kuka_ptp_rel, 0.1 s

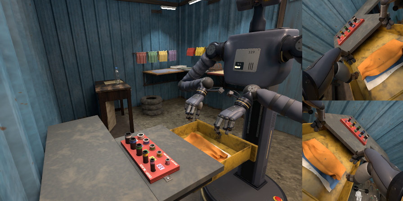R joints 16 43 -61 141 -7 -86 61, 368 -112 840, 18 0 -98, 97 17 17, 40, tips 15 19 124, 23 74 125, 7 74 125, -10 40 66, -22 39 59. L joints 25 38 -71 138 -9 -89 66, 372 78 835, 19 -1 -98, -97 18 -18, 32, tips 15 -23 124, 24 -70 126, 7 -70 125, -10 -40 66, -22 -39 59. Torso joints 684. Base. Camera 975 490 1207, -47 -83 -29, -86 51 -5

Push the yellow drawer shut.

R: PTP_REL {A1 0.63, A2 1.47, A3 0.88, A4 -0.07, A5 1.58, A6 1.09, A7 0.31}
R: GRIP(40.6)
L: PTP_REL {A1 -1.65, A2 -0.15, A3 -1.76, A4 0.04, A5 -5.03, A6 0.43, A7 1.31}
L: GRIP(24.7)
L: SET_thumb({thumb_x 0.0, thumb_y -1.2, thumb_z 0.0})
L: SET_index({index_x 0.0, index_y 1.5, index_z 0.0})
L: SET_middle({middle_x 0.0, middle_y 1.8, middle_z 0.0})
